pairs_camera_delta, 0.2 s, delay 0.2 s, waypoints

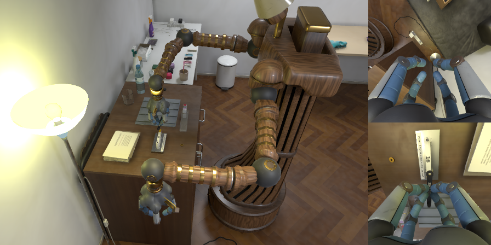R -147 -4 1657, 1 75 66, -62 -51 60, 10, tips 0 -15 177, 16 1 176, 2 14 176, -15 -3 177. L -108 376 1145, 1 75 67, 3 67 -74, 33, tips 0 26 179, 26 0 179, 0 -26 178, -27 0 179. Base. Camera 2062, 0 -74 -67

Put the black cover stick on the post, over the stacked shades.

R: position x=-4 y=+44 z=-44 rotation rx=-0.6 ry=-1.3 rz=-1.1 grip=-10 thumb thumb_x=+0 thumb_y=+1 thumb_z=-1 index index_x=-3 index_y=-1 index_z=-2 middle middle_x=-2 middle_y=-4 middle_z=-2 ring ring_x=+3 ring_y=+3 ring_z=-2 | L: position x=+0 y=+0 z=+0 rotation rx=+0.1 ry=+0.0 rz=+0.0 grip=+1 thumb thumb_x=+0 thumb_y=-1 thumb_z=-1 index index_x=+0 index_y=-1 index_z=+0 middle middle_x=+0 middle_y=+0 middle_z=+0 ring ring_x=+0 ring_y=+0 ring_z=+0 | base forward=+0 left=+0 turn_left=+0.0
